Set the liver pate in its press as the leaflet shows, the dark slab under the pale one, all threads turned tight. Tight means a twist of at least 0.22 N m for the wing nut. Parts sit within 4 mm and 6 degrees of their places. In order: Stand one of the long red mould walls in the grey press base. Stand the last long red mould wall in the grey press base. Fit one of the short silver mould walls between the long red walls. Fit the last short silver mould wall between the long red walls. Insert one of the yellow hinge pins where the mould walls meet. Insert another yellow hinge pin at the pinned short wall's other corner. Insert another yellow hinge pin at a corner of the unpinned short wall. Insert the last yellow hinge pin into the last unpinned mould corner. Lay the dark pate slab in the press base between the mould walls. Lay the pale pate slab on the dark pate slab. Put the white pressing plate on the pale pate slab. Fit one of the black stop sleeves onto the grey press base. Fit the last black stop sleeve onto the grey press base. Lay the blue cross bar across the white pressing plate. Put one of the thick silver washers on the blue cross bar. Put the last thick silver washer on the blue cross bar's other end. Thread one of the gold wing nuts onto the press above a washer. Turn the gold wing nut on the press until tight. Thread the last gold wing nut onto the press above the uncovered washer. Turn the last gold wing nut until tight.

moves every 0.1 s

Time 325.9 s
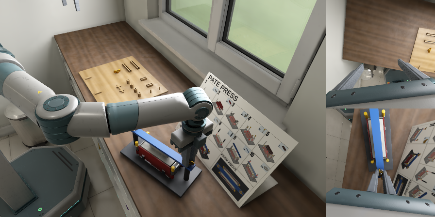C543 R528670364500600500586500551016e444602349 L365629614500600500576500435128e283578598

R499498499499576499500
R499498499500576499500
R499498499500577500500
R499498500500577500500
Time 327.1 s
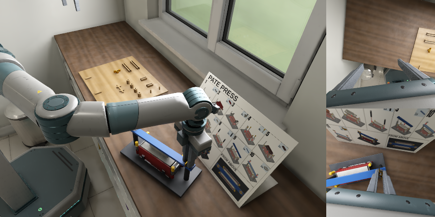C543 R528670364500600500550500413016e444601349 L365629614500600500576500435128e283578598

R499498500500492500537
R499498500500482500500
R498498500500465500500e502504501
R498499500500450500500
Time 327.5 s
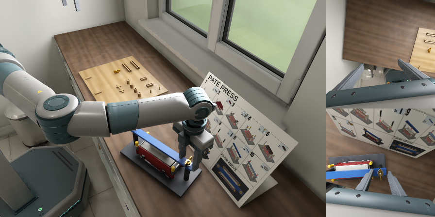C543 R528670364500600500567500426053e444601349 L365629614500600500576500435128e283578598

R498498500500439500500
R498498500500434500500
R498498500500433499500
R498499500500432499500
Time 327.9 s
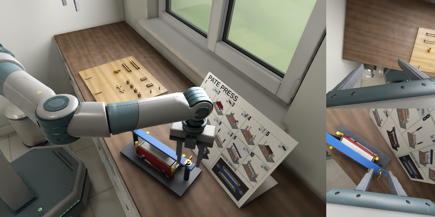C543 R528670364500600500599500485053e444602349 L365629614500600500576500435128e283578598

R499499500500432499500
R499498500500432500500
R499498500500432500500
R498499500500432500500
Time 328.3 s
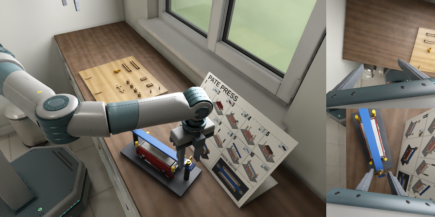C543 R528670364500600500584500554053e444602349 L365629614500600500576500435128e283578598

R498499499500431500500
R498498499500431499500e502504500
R499498500500431499500
R499498500500435499500
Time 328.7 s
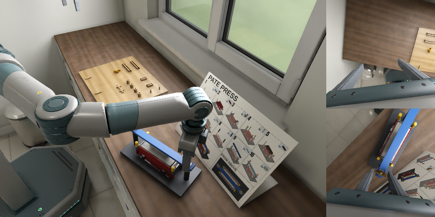C543 R528670364500600500526500597053e444602349 L365629614500600500576500435128e283579598

R499499500500452500500
R498499500500472500500
R498499500
hold
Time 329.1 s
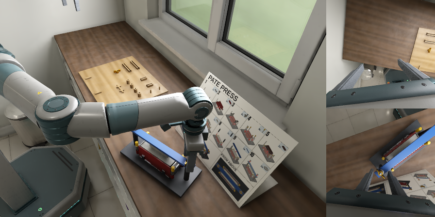C543 R528670364500600500494500600053e444602349 L365629614500600500576500435128e283579598

hold
hold
R499498500500501500460
R499498500500503500460
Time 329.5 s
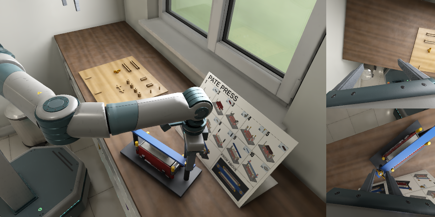C543 R528670364500600500493500600023e444602349 L365629614500600500576500435128e283579598

R499498500500509500462
R499498500500517500500
R498498500500532500500
R498498500500547500500
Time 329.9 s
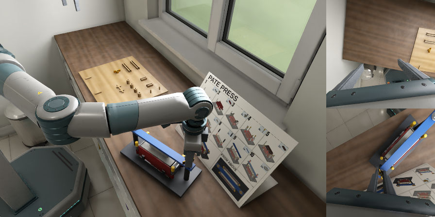C543 R528670364500600500514500599016e444602349 L365629614500600500576500435128e283579598

R498498500500559500500
R498498500500564500500
R498498500500567500500
R499498500500564500500
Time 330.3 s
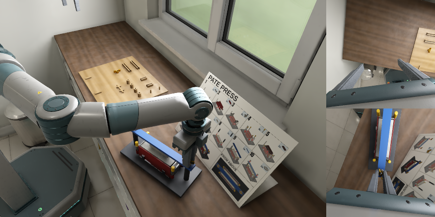C543 R528670364500600500573500569016e444602349 L365629614500600500576500435128e283579598

R499498500500548500500
hold
hold
hold
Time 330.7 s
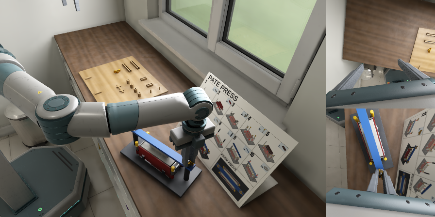C543 R528670364500600500590500543016e444602349 L365629614500600500576500435128e283579598

R499498500500503499500
hold
hold
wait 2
R499498500500501499520
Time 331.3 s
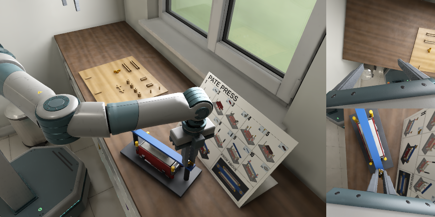C543 R528670364500600500591500542016e444602349 L365629614500600500576500435128e283579598

hold
hold
hold
hold
hold
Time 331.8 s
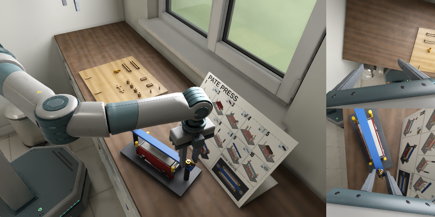C543 R528670364500600500591500541036e444601349 L365629614500600500576500435128e283579598

R498490500
R498480502
R495463509500498500500
R490454519500495500497
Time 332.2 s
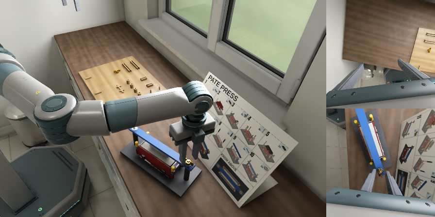C543 R528663365500600500591500542036e444601349 L365629614500600500576500435128e283579598

R480463538500490500500
R471479555500486500500
R464496568500482500500
R461504574500481501500
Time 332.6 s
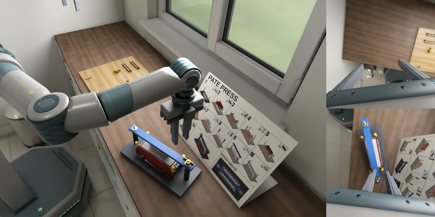C543 R521657378501600500585499553033e442599347 L365629614500600500576500435128e283579598

R460508577500480501500
R460509578501480501500
R460510578501480501500
R460510578501479501500
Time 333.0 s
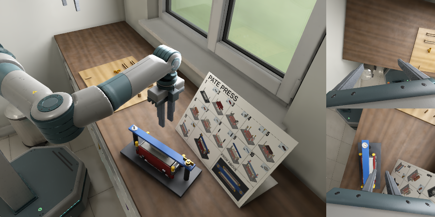C543 R508660405501600499570500571033e443600348 L365629614500600500576500435128e283579598

R460510578501479501500
R460509578501479500500
R460509578501480500500
R460509578501480500500
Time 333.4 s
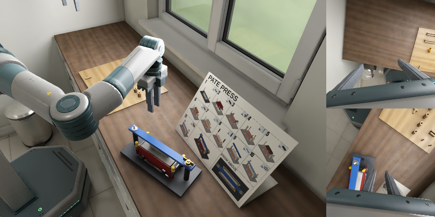C543 R497663425501600499555500583033e449606355 L365629614500600500576500435128e283579598

R461508578501480501500e530530546
R461509577500480501500e531529554
R461508577500480501500
R461508577500480500500
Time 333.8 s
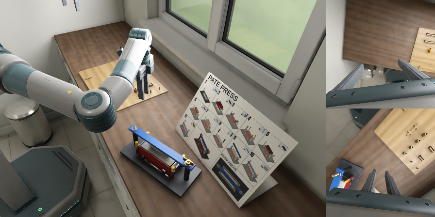C543 R483666452500600500534500594033e458615370 L365629614500600500576500435128e283579598

R460508577500480500500
R460508578501480500500e523522570
R461508577501480500500e520516571
R461508577501480500500e518504573
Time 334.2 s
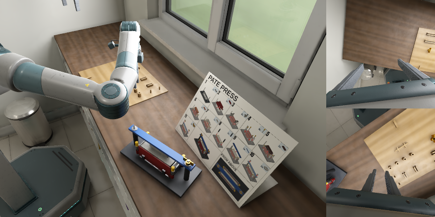C543 R471669475500600500513500599033e465622391 L365629614500600500576500435128e283579598

R461509577500479500500e515501575
R461508577500479500500e512495576
R461508577500480500500e507498579
R461508577501480500500e502500579
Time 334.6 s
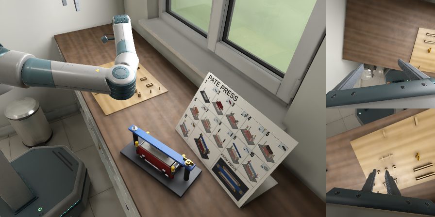C543 R459672499500600499491501600033e469622414 L365629614500600500576500435128e283579598

R461509577501480500500e496506583
R461509577501480500500e493499580
R461509576501480500500e489495580
R462509574501481500500e485494577
